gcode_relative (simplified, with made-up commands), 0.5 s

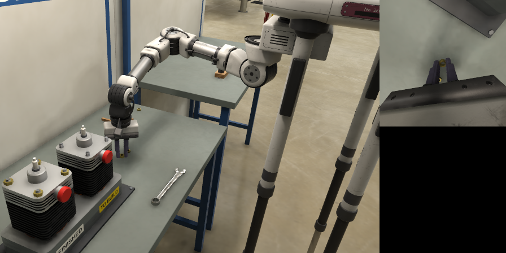R 620 289 50, 0 0 -100, 78 63 0, 16. Base. Camera 100 1104 695, 28 -83 -48, -93 -36 8

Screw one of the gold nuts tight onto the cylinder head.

G91 G1 X6.5 Y61.2 Z101.0 A0.1 B-0.1 C26.6 S0.0
